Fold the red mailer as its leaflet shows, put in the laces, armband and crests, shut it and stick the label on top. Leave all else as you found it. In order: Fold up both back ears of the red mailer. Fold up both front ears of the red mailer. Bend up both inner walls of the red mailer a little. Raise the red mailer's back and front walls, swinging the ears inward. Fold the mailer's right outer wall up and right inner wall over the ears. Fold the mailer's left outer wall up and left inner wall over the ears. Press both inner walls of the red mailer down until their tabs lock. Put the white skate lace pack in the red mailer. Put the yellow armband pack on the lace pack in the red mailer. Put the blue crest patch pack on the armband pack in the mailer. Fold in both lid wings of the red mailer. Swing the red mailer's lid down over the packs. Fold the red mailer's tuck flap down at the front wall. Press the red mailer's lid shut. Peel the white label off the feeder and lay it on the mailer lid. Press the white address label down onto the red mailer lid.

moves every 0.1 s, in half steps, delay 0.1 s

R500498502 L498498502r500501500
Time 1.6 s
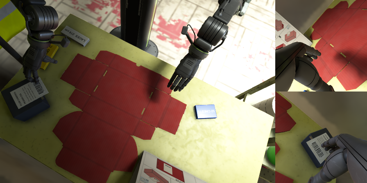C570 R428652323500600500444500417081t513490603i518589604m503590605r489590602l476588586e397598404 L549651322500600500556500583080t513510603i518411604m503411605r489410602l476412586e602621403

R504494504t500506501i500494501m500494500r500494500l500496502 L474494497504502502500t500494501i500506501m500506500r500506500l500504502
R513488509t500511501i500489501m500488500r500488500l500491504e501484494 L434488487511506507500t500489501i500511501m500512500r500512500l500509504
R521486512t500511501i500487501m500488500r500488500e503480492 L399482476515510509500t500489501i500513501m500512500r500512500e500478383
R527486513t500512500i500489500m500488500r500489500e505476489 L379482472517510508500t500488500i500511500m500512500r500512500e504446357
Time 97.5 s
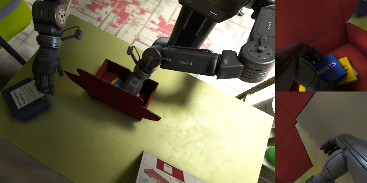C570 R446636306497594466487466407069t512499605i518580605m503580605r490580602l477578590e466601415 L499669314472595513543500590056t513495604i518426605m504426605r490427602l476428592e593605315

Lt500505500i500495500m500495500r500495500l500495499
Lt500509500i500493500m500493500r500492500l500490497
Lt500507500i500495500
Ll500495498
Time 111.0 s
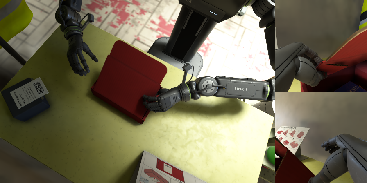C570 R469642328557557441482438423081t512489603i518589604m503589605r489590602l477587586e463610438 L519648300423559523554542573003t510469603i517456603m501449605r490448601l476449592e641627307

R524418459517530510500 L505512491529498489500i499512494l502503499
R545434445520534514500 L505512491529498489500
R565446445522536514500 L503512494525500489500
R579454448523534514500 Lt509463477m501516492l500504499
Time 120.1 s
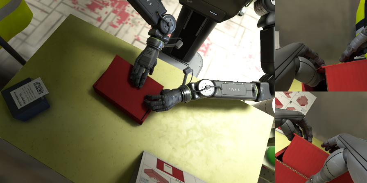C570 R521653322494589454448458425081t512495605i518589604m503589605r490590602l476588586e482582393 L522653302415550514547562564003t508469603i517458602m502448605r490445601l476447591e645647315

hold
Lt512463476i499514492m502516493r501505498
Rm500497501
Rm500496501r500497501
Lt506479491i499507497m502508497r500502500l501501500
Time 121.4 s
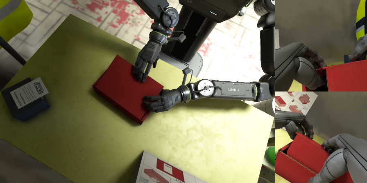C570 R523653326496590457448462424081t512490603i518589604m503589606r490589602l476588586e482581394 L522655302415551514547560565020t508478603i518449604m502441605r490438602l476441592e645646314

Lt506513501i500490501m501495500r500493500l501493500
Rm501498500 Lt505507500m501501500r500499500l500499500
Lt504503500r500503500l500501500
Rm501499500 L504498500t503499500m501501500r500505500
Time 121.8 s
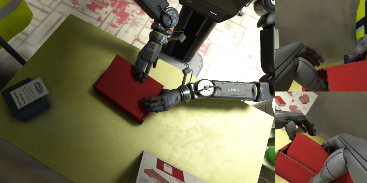C570 R523653326496590457448462424081t512490603i518589604m503588605r490590602l476588586e482581394 L522655302415551514547560565047t514493604i518434605m503434606r490430602l477431592e644646314

L512494497t502497500
L527488489t501496500
L546480477t501495500
R502502500502502500500m500500501 L565470467t500494500
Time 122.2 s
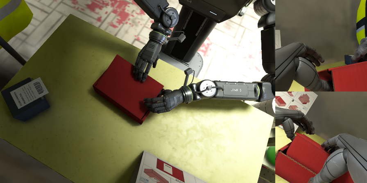C570 R523653326496590457447462424081t512490603i518589604m504588605r490590602l476588586e482581394 L524654301415551514547560565045t515492604i518434605m503434606r490434602l477432592e646645314

R504508498502504500500 L580462460
R506520497502504498500 L581460462t498496500
R508536503504502496500m499499500 L569462469t498499500
R507548505507502493500r500499500 L546470479
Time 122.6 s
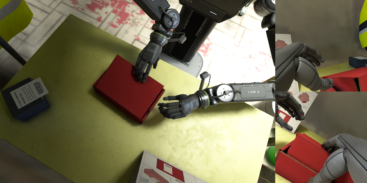C570 R524654326496591458446463425081t512490603i518589604m504591605r490591602l476588586e483581393 L537648294415551514547560565040t514487604i518434605m503434606r490434602l477432592e657639315

R505550508509500493500e500526484 L525482491500500500500t499500500
R503544506509500493500r500499500
R502534504
R500522502 L500498502
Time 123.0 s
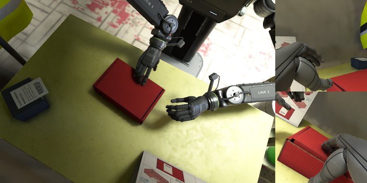C570 R525662327499593462445468423081t512490603i518589604m503590605r490590602l476588586e483586390 L541645292415551514547560565039t513487604i518434605m503434606r490434602l477432592e662635316

hold
hold
Rm501499501
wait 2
Rm500498501
hold
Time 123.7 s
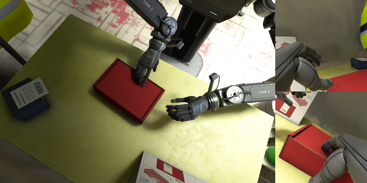C570 R525664327499593463444469423081t512490603i518589604m504590605r490590602l476588586e483588389 L541645292415551514547560565039t513487604i518434605m503434606r490434602l477432592e662635316

L498498500
Rm500498500
hold
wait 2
R500488502t500505501i500495501m500493500r500494500l500496502 L472496503499510492500t500506500i500495500m500495500r500495500l500495500
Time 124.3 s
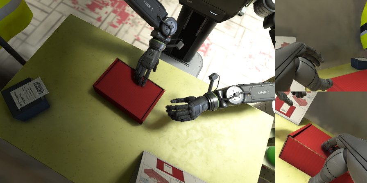C570 R524664327499593463444469423081t512490603i518589604m503590605r490590602l476588586e483588389 L541645292415551514547560565039t513487604i518434605m503434606r490434602l477432592e662635316

R500472502t500511501i500489501m500488500r500489500l500492504 L444492502498520484500t500507500i500494500m500494500r500494500l500494500
R500448504t500513501i500487501m500487500r500488500l500492504e502462522 L416492500496528476500r500494500
R495432507498500500500t500513500i500488500m500487500r500488500e501452532 L404494502495532472500l500498500
R464426506494504503500t500512500i500489500m500488500r500488500l501493503 L396498504493532473500i500499500
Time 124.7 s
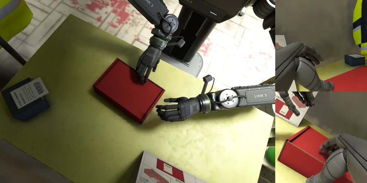C570 R524659327499593463444469423064t513501605i518577605m504578605r490578602l476581589e483585391 L532645293422558523559556558051t513493604i518429605m503429606r490428602l477426592e654627310

R428432503489508507500t500512500i500489500m500488500r500488500l501489502 L394500505493532473500
R394448501485512510500t500512500i500489500m500489500r500488500l500484501e458488583 L394500507493530473500
R373464499485512510500t501511499i500495500m500498500r500495500l500491500 L396502506493530473500
R367478495485512510500t500499500m500499500l500502500e443540588 L408504501493528475500e357446516
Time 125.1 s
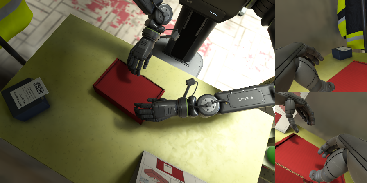C570 R513649327494591458442463427036t512515605i518564606m504563605r490564602l477566592e479579401 L515646293437570535576547544052t513494604i518428605m503429606r490427602l477426592e633610305

R365488494485512510500t500501500i500498500m500497500r500498500l500499500e437572589 L423506496494526477500e372470523
R362498492485512510500t501512497i500491498m500495499l500496500e438596587 L449504497496518484500
R360504492485510512500t500501500i500498500m500499500l500500499e450600581 L476502498497510490500
R360508492483510512500t500507499i500495499m500498500l500498500
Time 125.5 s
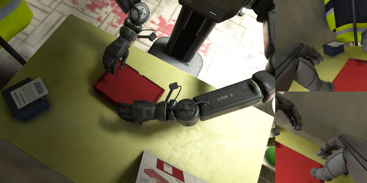C570 R490647325487586451440454434024t513522603i518558605m504561605r490561602l477564592e469588416 L503647293451577541587538532052t513494604i518428605m503429606r490427602l477426592e612602308

R362510492483510514500t499495502i500503501m500500501e476570559
R364516490481510514500t500497501e484566542
R364520490481510514500e489554531 L502500502
R366526489481510514500t500498500e493548515
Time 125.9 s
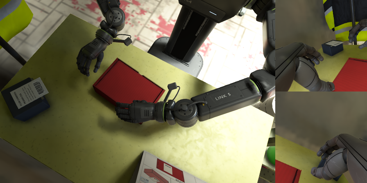C570 R467648322479580444440444442028t513520605i518560605m504561605r490561602l477563592e464601426 L503647293452578541588537531052t513494604i518428605m503429606r490427602l477426592e610602308

R368532489480510516500e496542502
R370538487478508516500
R376542484478508518500
R390548481476508519500
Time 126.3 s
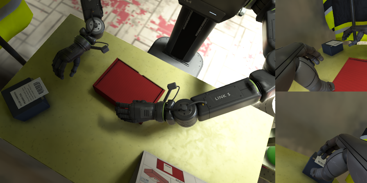C570 R444654320469571437442433453030t513518605i518560606m504561605r490561602l477563592e463608429 L503647293452578541588537531052t513494604i518428605m503429606r490427602l477426592e610602308

R410548481478508516500
R442536486483506512500
hold
hold
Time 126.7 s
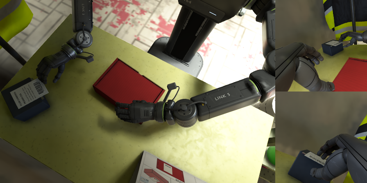C570 R429661317461562432447424462030t513518605i518560606m504561605r490561602l477563592e463617424 L502647293452578541588537531052t513494604i518428605m503429606r490427602l477426592e610602308

hold
hold
hold
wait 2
R506496501 L504498502
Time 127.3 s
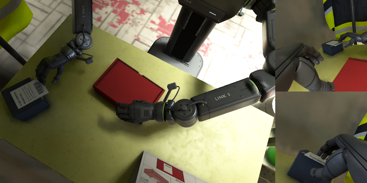C570 R429661317460560431447423464030t513518605i518560606m504561605r490561602l477563592e464618423 L503647293452578541588537531052t513494604i518428605m503429606r490427602l477426592e610602308

hold
hold
hold
R485500489t500503500i500497500m500497500r500498500l500499500e504498479
R468500479t500506500i500494500m500495500r500495500l500496500
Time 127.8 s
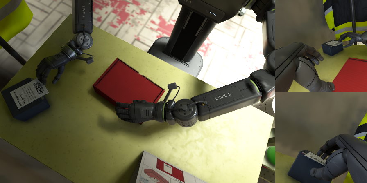C570 R429661317460560431447423464030t513518605i518560606m504561605r490561602l477563592e464618423 L503647293452578541588537531052t513494604i518428605m503429606r490427602l477426592e610602308

R463502474m500494500r500495500
R470502477t500505500i500494500m500494500r500495500l500496500 L504498500
R483500488t500504500i500494500m500494500r500495500l500495500
R491498495t500505500i500494500m500494500r500495500l500495500
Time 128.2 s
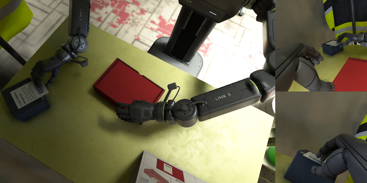C570 R424662313461560431447424463018t513524605i518554606m504555606r490556602l477559592e465619418 L503647293452578541588537531052t513494604i518428605m503429606r490427602l477426592e610602308

R498496500t500505500i500494500m500494500r500495500l500495500
Rt500505500i500494500m500500499r500495500l500494500 L502498502
Rt500505500i500493500r500495500l500495500
Rm500501499r500500499l500494500
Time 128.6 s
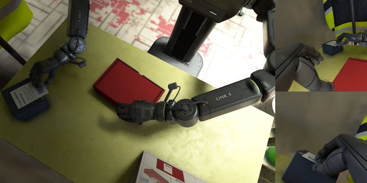C570 R423661313460560431447423464008t513528605i518547606m504550606r490551603l477553592e465619417 L503647293452578541587537531052t513494604i518428605m503429606r490427602l477426592e610602308

Rt500506498i500497499m500497500r500497499l500492500
Rt500509497i500497498m500495500
Rr500498499
Rt500509497i499495498m500495499r500498499
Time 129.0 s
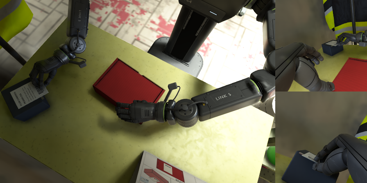C570 R423661313460560431447423464005t513530605i518544606m504550605r489550603l477545592e465619417 L503647293452578541588537531052t513494604i518428605m503429606r490427602l477426592e610602308

R502498500
R502492500t500509497l500497499
R504478502i500495498m500495498
R506458503
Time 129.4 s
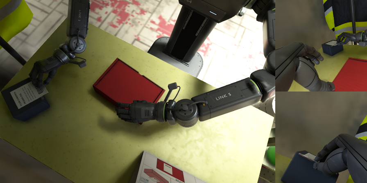C570 R423660313460560431447423464002t513532604i517544605m503549606r489549602l477544592e465619417 L503647293452578541588537531052t513494604i518428605m503429606r490427602l477426592e610602308

R509436505e494468517
R513414509t501505499m500499500e492452523
R533408511500496500500t501503499
R567420511500488500500t501502500
